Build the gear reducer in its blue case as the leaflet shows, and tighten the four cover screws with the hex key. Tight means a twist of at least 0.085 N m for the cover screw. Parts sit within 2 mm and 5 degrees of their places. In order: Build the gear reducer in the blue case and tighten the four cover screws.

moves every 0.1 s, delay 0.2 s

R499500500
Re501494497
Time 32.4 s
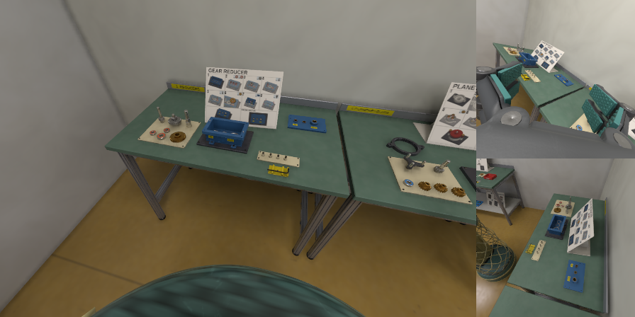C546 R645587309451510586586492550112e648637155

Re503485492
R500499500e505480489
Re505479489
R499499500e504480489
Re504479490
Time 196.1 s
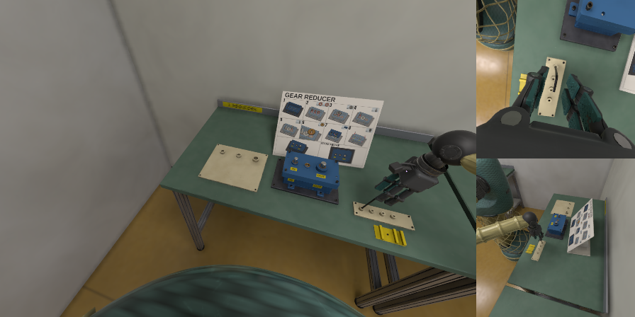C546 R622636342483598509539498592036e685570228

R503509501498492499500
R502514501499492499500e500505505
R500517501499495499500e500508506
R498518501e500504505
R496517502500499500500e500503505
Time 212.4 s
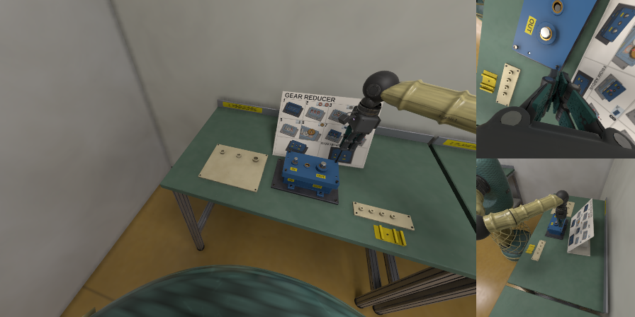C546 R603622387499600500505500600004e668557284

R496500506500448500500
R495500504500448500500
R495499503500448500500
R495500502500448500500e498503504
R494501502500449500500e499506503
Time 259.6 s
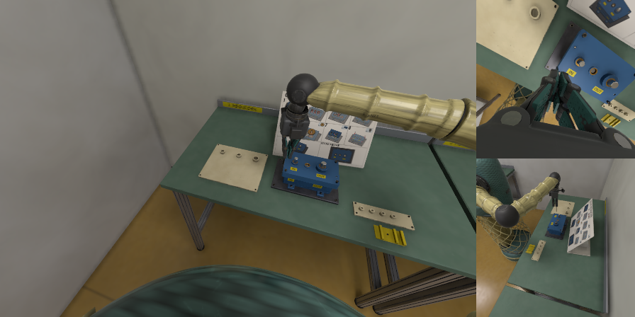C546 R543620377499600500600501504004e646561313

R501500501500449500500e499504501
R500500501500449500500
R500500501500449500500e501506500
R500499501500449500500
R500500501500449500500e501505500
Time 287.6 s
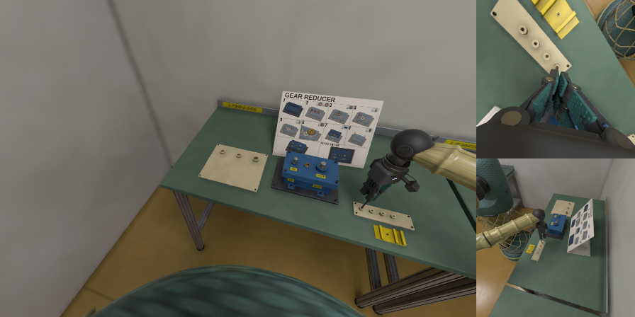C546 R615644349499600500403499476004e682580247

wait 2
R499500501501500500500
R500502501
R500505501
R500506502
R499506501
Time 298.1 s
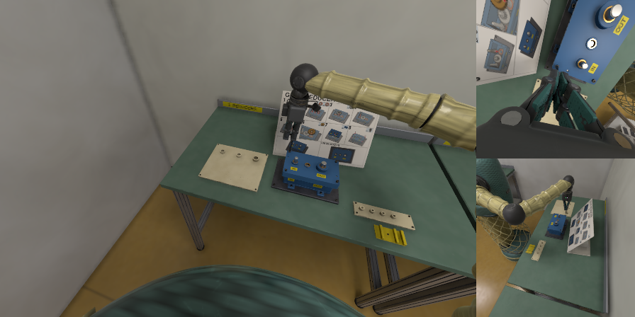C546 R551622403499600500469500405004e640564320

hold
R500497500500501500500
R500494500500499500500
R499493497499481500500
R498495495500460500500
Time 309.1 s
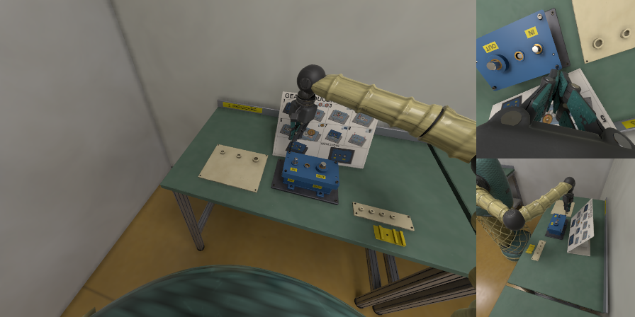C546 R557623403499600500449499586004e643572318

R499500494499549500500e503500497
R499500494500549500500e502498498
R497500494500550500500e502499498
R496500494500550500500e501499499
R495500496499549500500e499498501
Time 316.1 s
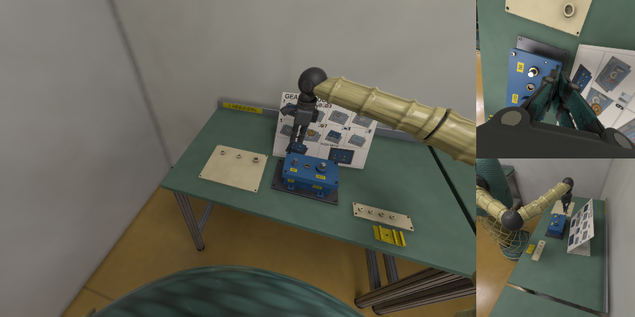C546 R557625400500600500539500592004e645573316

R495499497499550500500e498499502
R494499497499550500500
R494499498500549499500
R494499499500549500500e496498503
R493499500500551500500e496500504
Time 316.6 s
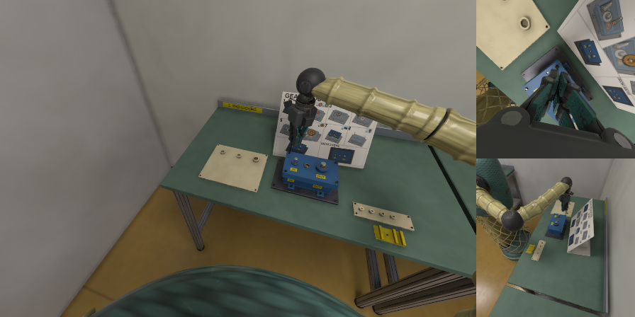C546 R555624398500600500597500524004e644572316

R494500502500552500500e496501504
R494500503499552500500e494497505
R495502504500552499500e495499505
R496500505500551499500e495499504
R497500505500551500500e496497504
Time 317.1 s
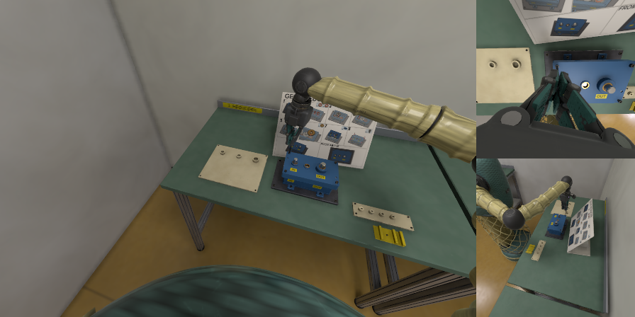C546 R552623399500600500576500435004e642570318

R498501505501552500500e498500502
R500499506500553500500e497497502
R501501506500552500500e496498503
R501501504500538499500e499500501
R500500502500517499500
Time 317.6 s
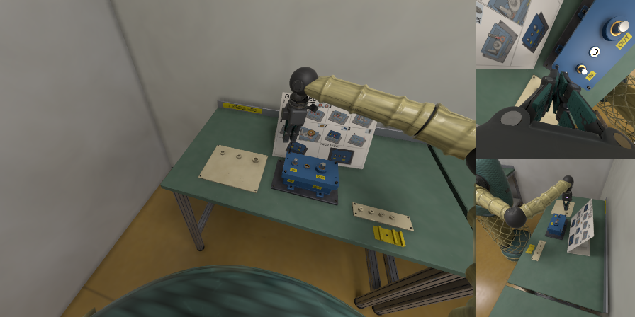C546 R551624402499600500489500401004e640570320

R500500500
R500500500500501500500
hold
R500498500500502500500
R500495500500503499500
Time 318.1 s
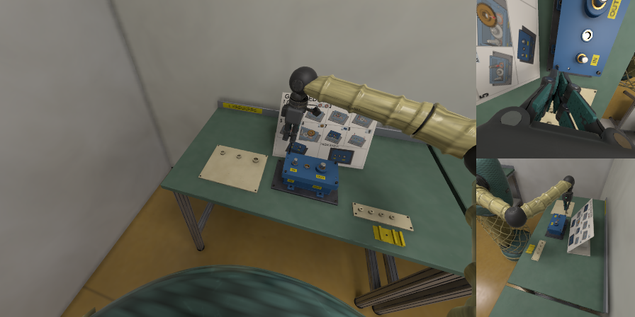C546 R551625403500600500456500410004e640571321

R499493498500489499500
R498492495500467499500
R499494493500452500500e501500499
R499499493499447500500e503505498
R501501495499447500500e505504496
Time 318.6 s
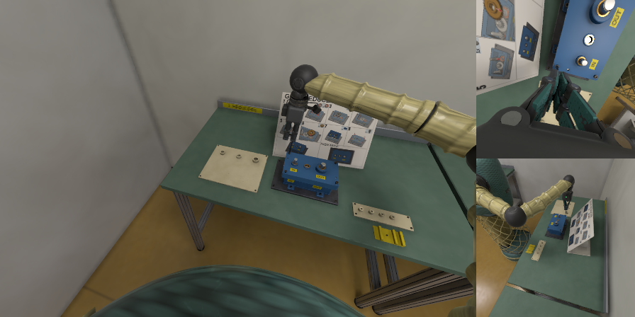C546 R551623402500600500476500403004e640569320

R502501495500448500500e504501496
R502504494500460500500
R501504497500480500500
R500504501499501501500
R498504502499516500500
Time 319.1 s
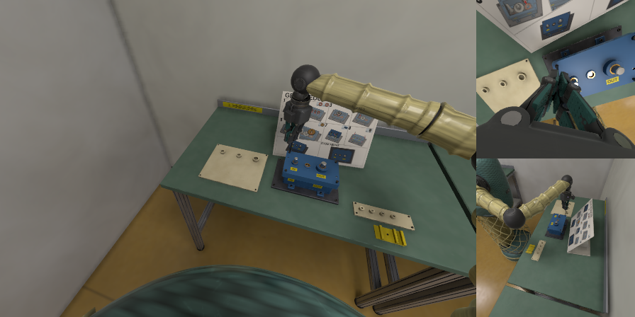C546 R551622399500600500562500421004e642570319

R497503503500524500500
R497503503500526500500e497503503
R498503503500527500500
R499503503500527500500
R499502502500527500500
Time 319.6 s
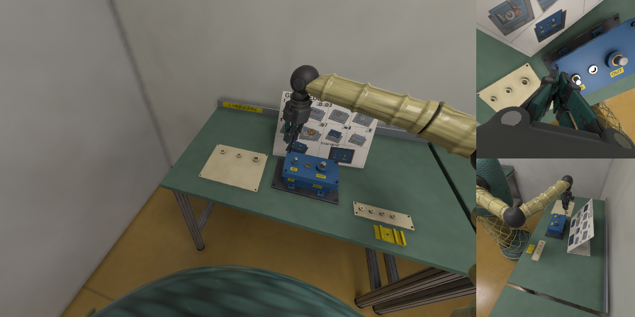C546 R551623400500600500540500409004e641570320

R500502503500527500500
R500502502500521500500e499502501
R500502501500511500500
hold
hold
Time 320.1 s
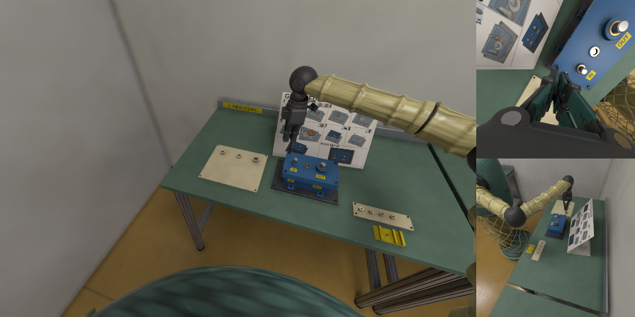C546 R550624402500600500496500400004e640570320

R500498500
R500494500499498500500
R500490501499487500500
R500489502500474500500
R501492502500462500500e500500500
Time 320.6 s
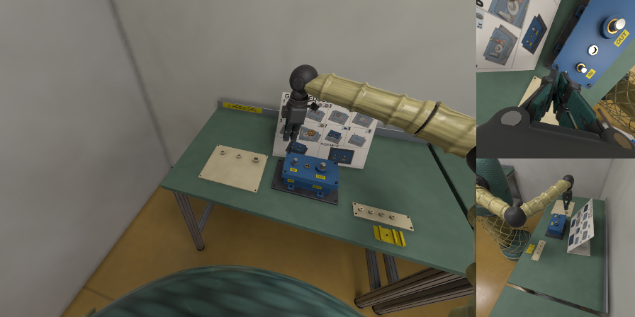C546 R550623402500600500497500400004e640570320

R501497501500454500500e500503500
R501500501500451500500
R500500501500450501500e499502501
R500499501500450501500
R500500501500450500500e499503501
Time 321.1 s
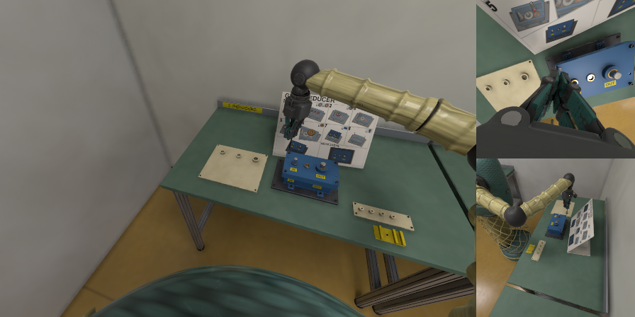C546 R551620403500600500568500427004e640569320

R501499501500450500500
R501500501500449500500
R501500501500449500500e500501500
R500500501500449500500
R500500501500450500500e499504502
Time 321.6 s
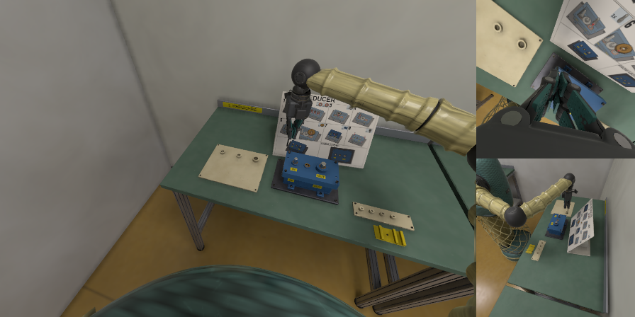C546 R552619403500600500599500512004e640569320

R501499502500450500500
R501501501499449500500
R501502501499449500500e500504500
R500500502500449501500
R500500501500450501500
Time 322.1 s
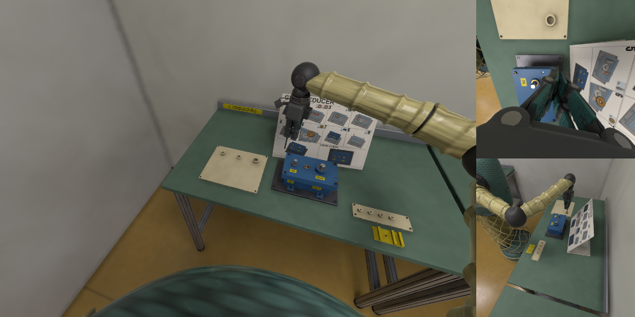C546 R552622404500600500548500588004e640572321

R501499501500450500500e501501499
R501499501500449500500
R500500501500449500500e500502500
R500500501500450500500
R500501501500450500500e500502500
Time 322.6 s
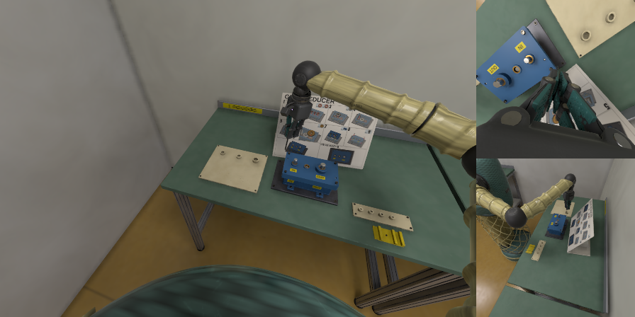C546 R553621405499600500457500590004e640572321

R500500501500449500500
R500500501500450500500e500502500
R501501502500454500500
R502504502500460500500
R501503501500475500500
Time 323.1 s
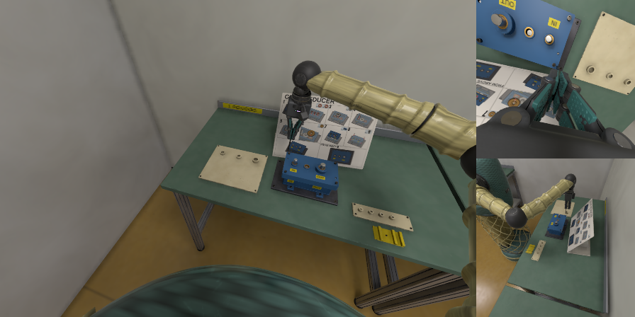C546 R553621406499600500402499519004e640573321

R500501500500490500500
hold
hold
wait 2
R500500499
R500501497500499500500
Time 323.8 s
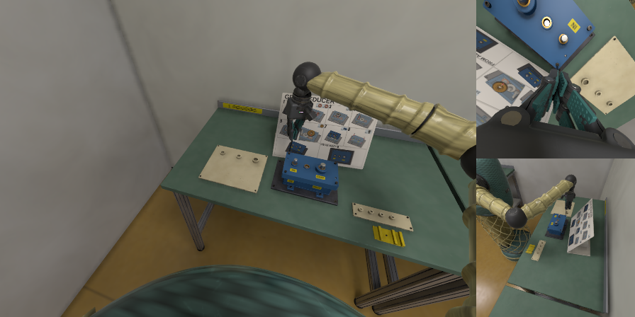C546 R553623406500600500401500489004e640573321

R500502497
R500503499500499500500e501506501
R500504500
R499504500
R499503500
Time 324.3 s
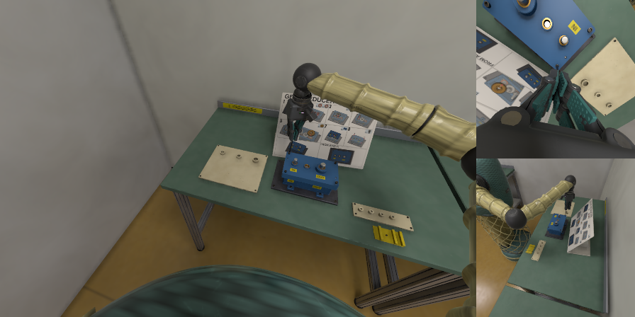C546 R554623405499600500401499487004e640573320

R499504499
R500503500
R500502500
hold
hold
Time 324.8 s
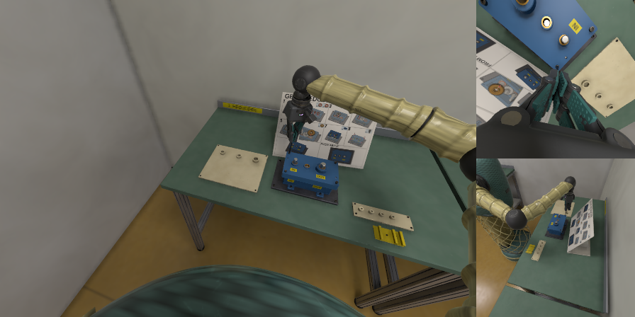C546 R554625405499600500401499487004e640575320

R500500500500502500500
R501500500500506500500
R502500500500521500500
R504500499500537500500
R505500498500547500500e504502497
R498500500500489500500
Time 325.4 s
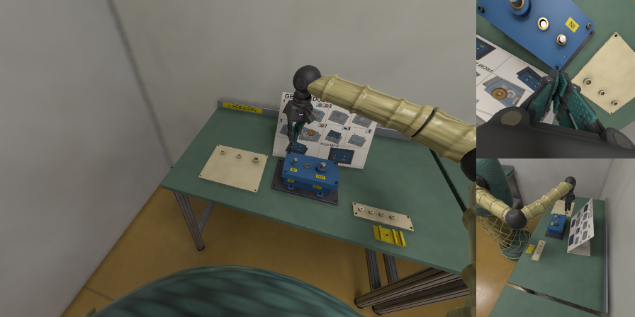C546 R554625405499600500400499501004e640574320

hold
hold
hold
hold
R500500500500501500500
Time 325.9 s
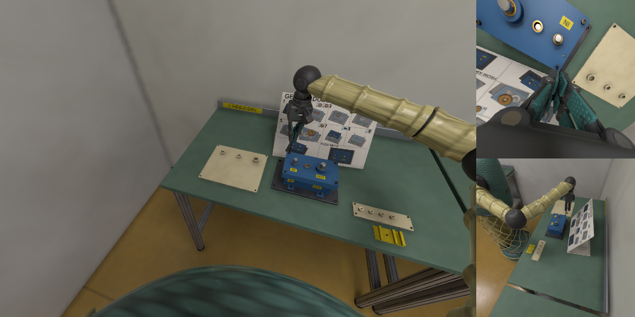C546 R554625405500600500400500508004e641574320

R500500500499503500500
R500500500500504500500
R500499500500505500500
R501499500500506500500
R501498500500506500500
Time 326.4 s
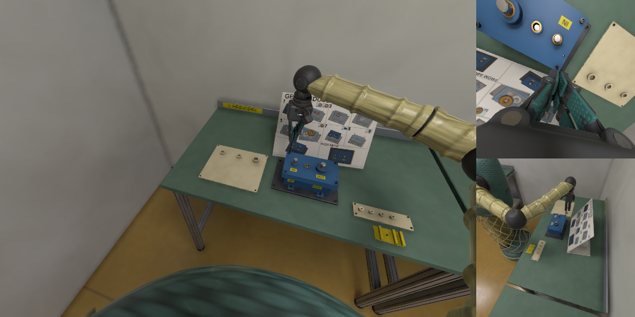C546 R554625405500600500401500511004e641574320

R500491500500504500500
R502482497500501500500
R511478486500495500500
R522479473500489500500e525493476
R531485464500485500500e533499467
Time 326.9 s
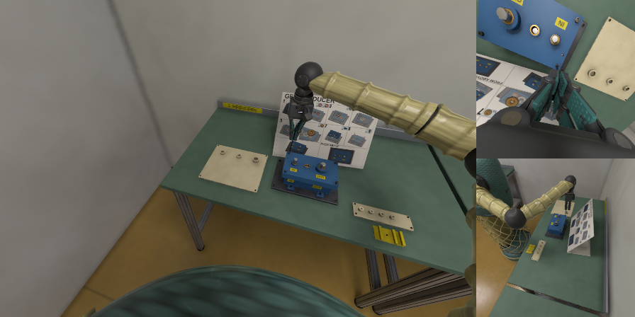C546 R555621405499600500402499519004e641572319

R535492460499484500500
R535496459499483500500
R535498459499483500500
R535496458499483500500e532503455
R535497459499483500500e529504455
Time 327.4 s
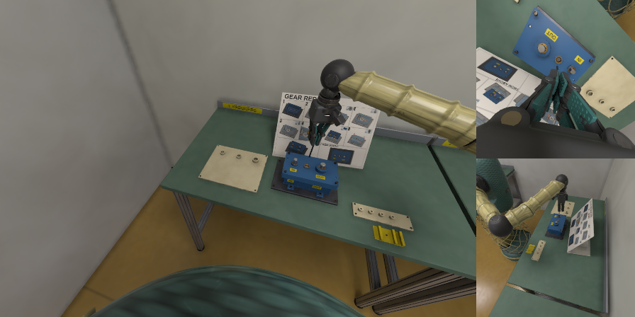C546 R571615387499600501400500493004e657570302

R531504464499484500500e524504459
R525511470499486500500e518507466
R515517481499492500500
R507518492499497500500
R502513498
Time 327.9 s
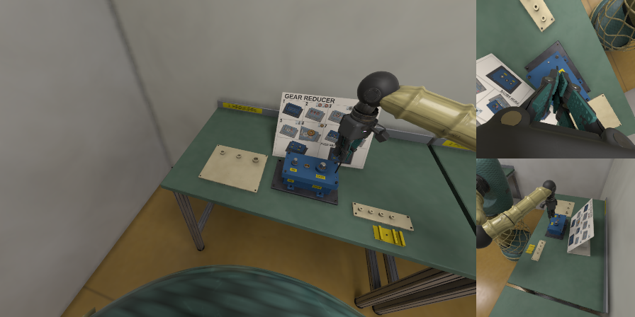C546 R588616367499600501407499464004e672572279

hold
hold
hold
hold
R499500500
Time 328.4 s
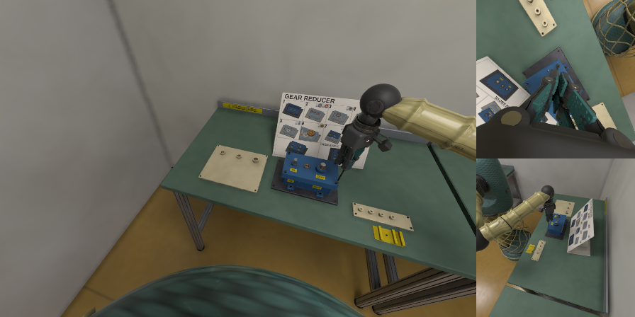C546 R590621365499600500408499462004e673574276

R498500500
hold
hold
hold
R499502500500502500500
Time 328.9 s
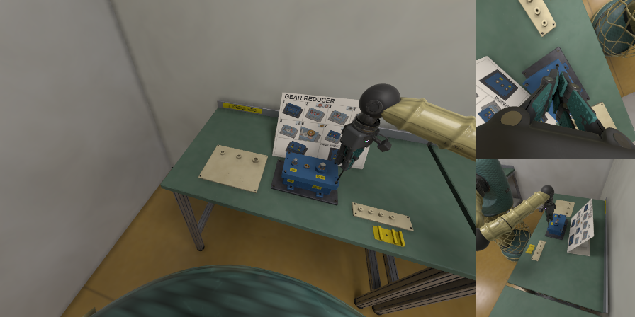C546 R590621365499600500408499462004e673574277

R499504499500504500500
R499507499
R500507500500504500500
R502505500500521500500
R504502501501541500500e503501496
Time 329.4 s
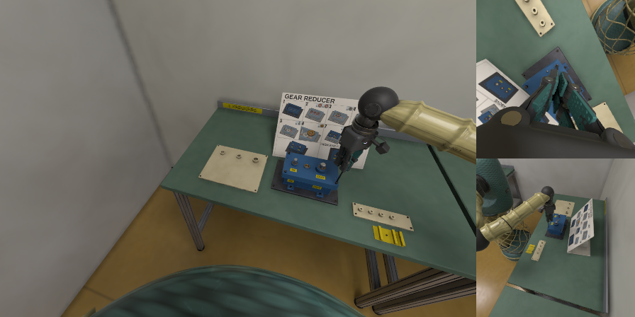C546 R590623364499600500406499466004e673575276

R505500500501550500500e502502496
R505500499500551500500e502502495
R505500498500552500500e503500495
R505500497500552500500e503499494
R504500495500552500500e503499493
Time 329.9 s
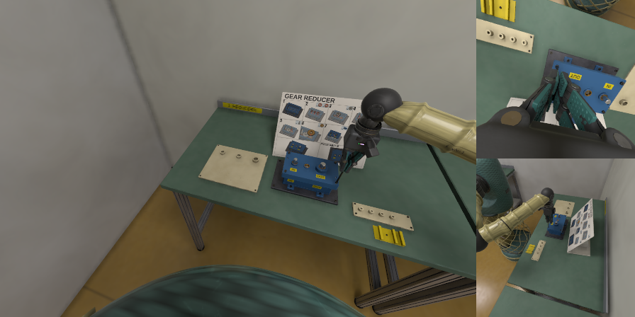C546 R592624364499600500409499542004e674575275

R503500495500552500500e503499494
R501500494500552500500e502500495
R500500494500551500500e502500495
R499500494500550500500e501499496
R498500494499550501500e502500496
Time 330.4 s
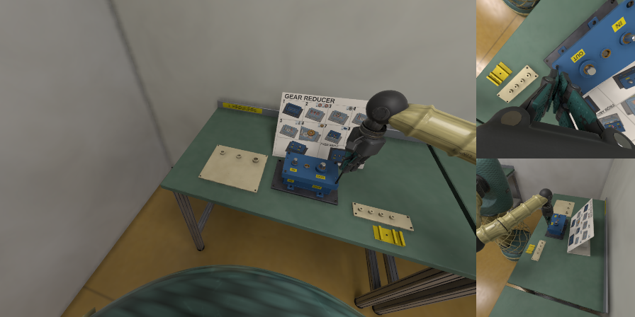C546 R594624362500600501484499599004e675575271

R497500494500549501500e501501497
R496500495500549501500
R495500495500550501500
R494500496500550500500e500500501
R493500498499550500500
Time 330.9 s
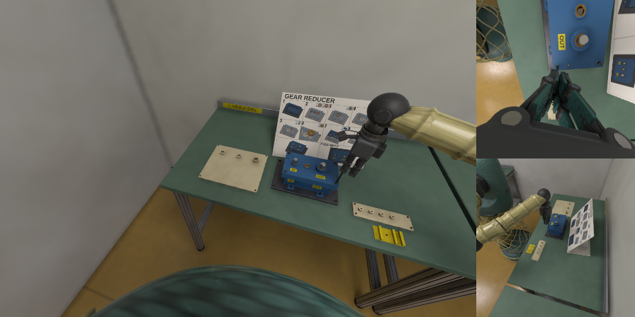C546 R594624359499600501569500572004e676574270

R493500499499550501500
R493500499500549501500e500500501
R493500500501549501500e499501502
R493500501500550501500e499501503
R494500503500550501500e497500506
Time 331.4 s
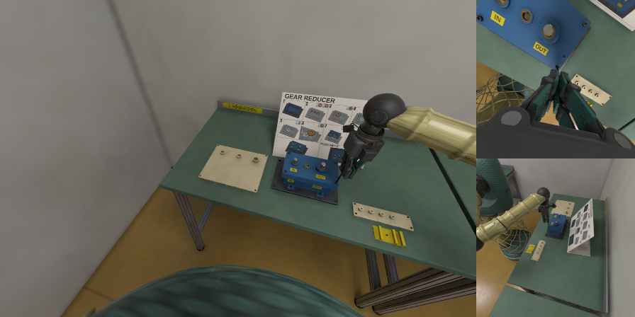C546 R590623357500600500599500487004e675573271

R494500504500550500500e498501506
R495500505500551500500
R496500505500551501500
R497500506501551501500e498501504
R498500506501552500500e498502504
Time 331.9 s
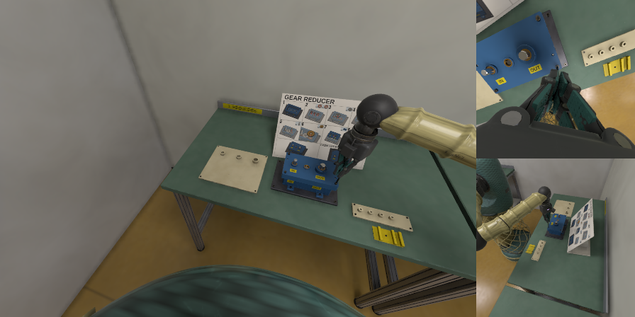C546 R588625359500600500548500412004e674574274

R499500506501552500500e498501504
R500500506501551500500
R500500504500534501500
R500500502500514501500
hold
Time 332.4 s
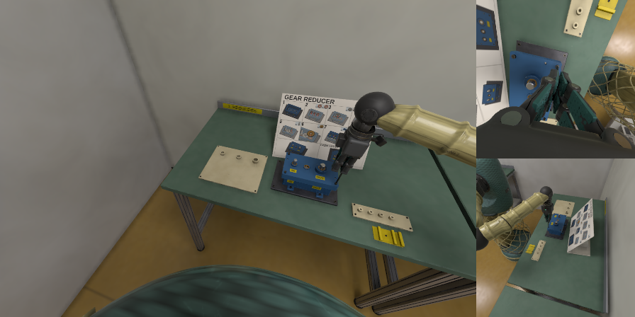C546 R588625362500600500458500409004e673574276

hold
R499496500501501500500
R499493500501500500500
R498493498500481500500
R498496495500460500500e500500499
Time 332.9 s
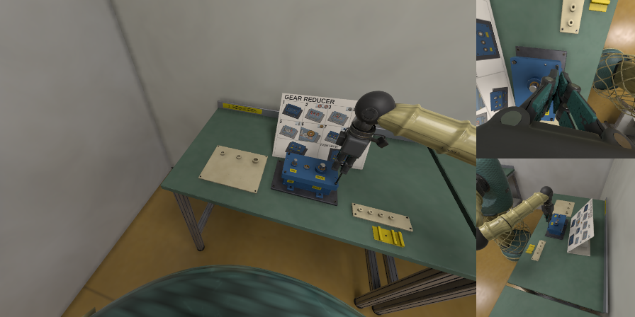C546 R588624363499600500452500412004e673573276

R499499494500450500500e501501497
R500500494500448500500e501502497
R501500494500448500500e503502494
R502499494500449500500e502501495
R502499494500450500500e503503494
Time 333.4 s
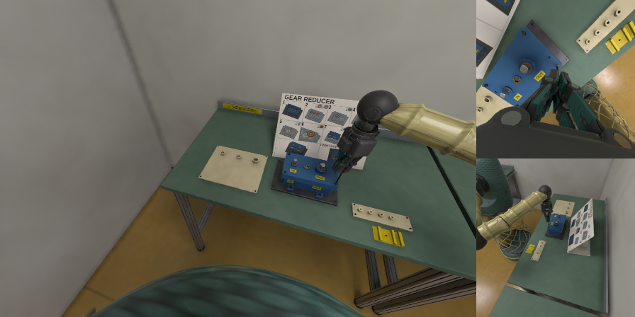C546 R587623360499600500527501404004e674573275

R503499495500450500500
R504501496500450500500
R505500498500450500500e502501495
R506500499500450500500e502503495
R506499500500450500500e502503496
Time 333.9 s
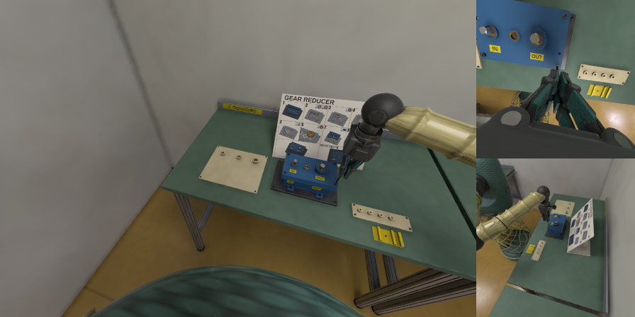C546 R590624358499600500594501465004e675574272

R505499501500450500500e501501497
R505500502500450500500e501501497
R505500503500450500500e501500498
R504499504500450500500
R503499504500450499500e500501502
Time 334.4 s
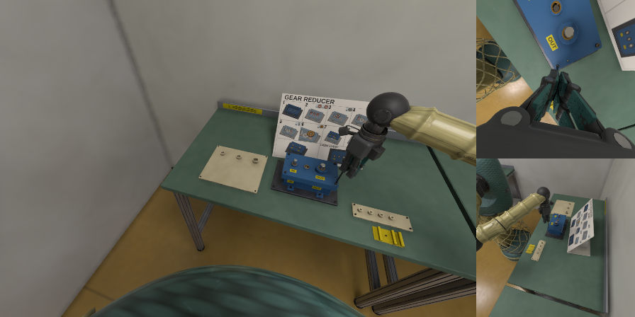C546 R593623358499600500584501555004e676575270

R502500505501450499500e499503502
R501500506500450500500e499502502
R500499506500450500500e499500504
R499500506500450500500e498500505
R498500506500450500500e498500505
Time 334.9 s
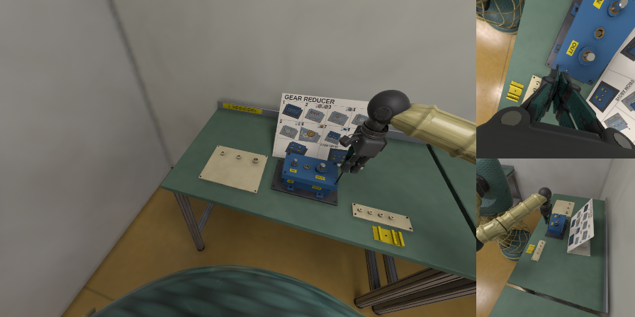C546 R594623361499600500506500600004e675575271

R496499506500448500500e498500506
R495499505500448500500e497501506
R494500504500448500500e497501507
R494500503500448500500e498500505
R494500502501448500500e497502504
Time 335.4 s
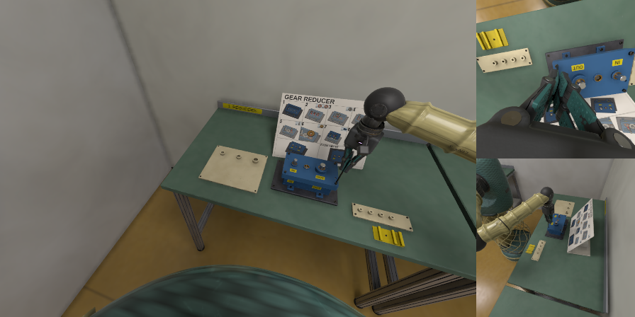C546 R593623364499600500422499562004e674575273

R494500501501448500500e497502505
R495503500500463500500
R497505500
R501505500500512500500
R504502499500536500500e501501497
